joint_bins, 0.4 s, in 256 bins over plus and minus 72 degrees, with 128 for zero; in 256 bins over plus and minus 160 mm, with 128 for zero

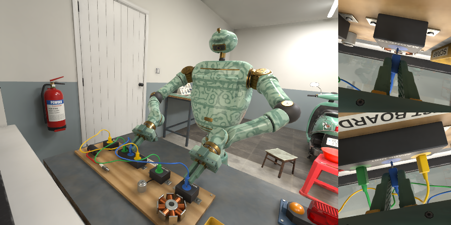R joints 57 26 -74 78 11 -50 85, 672 -128 77, 86 13 -49, -15 99 0, 12. L joints 71 35 -96 81 12 -46 103, 670 185 79, 86 -12 -50, 14 99 0, 12. Torso joints 332. Base. Camera 1088 405 423, -76 -60 -24, -63 77 7

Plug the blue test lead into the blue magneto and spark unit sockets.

129 127 125 124 125 130 131 0 128 126 126 125 125 130 131 0 127 128 128 128
